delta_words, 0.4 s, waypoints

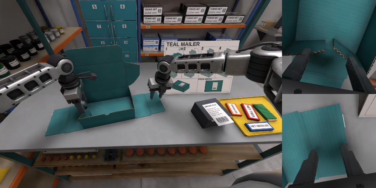R 82 449 436, -11 99 9, 97 8 23, 41. L -273 411 345, 0 100 0, 26 0 -97, 65. Base. Head -15 45. Camera 499, 0 70 71, 100 0 0

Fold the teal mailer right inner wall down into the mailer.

R right 21 down 37 away 6 tipaway 3 tipleft 1 L left 1 down 15 away 1 tipaway 0 open 1 B500500500
